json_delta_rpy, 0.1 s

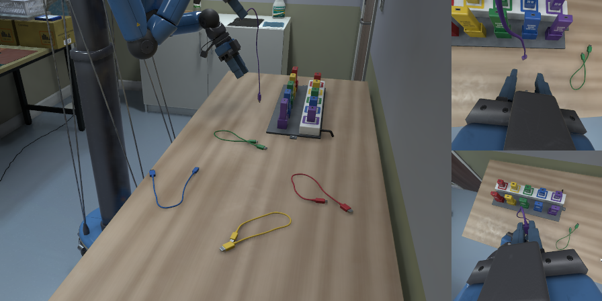R 432 52 1219, 58 27 -77, 42 -91 0, 12. L 427 89 1001, 58 -10 -81, -17 -99 0, 40. Base. Camera 725 -1372 1478, -21 85 -48, 97 24 0

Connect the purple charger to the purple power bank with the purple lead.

{"right": {"grip": 0.00}}
